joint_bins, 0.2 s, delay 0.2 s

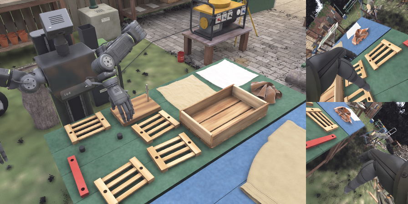R joints 23 125 -22 119 110 -43 18, 416 -417 187, 0 0 -100, 100 0 0, 81, tips 13 -10 103, 18 89 104, 3 90 105, -11 90 102, -24 88 86. L joints 129 17 -112 88 -87 69 -110, 568 13 233, 0 0 -100, -100 0 0, 81, tips 13 10 103, 18 -89 104, 3 -90 105, -11 -90 102, -24 -88 86. Torso joints 580. Base. Camera 1284 -301 858, -66 44 -60, 59 80 -6

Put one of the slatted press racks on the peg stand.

126 130 131 130 127 128 131 255 128 128 128 128 128 128 128 128 128 128 128 128 128 128 128 128 131 128 130 128 127 128 255 128 128 128 128 128 128 128 128 128 128 128 128 128 128 128 128 128 137 128
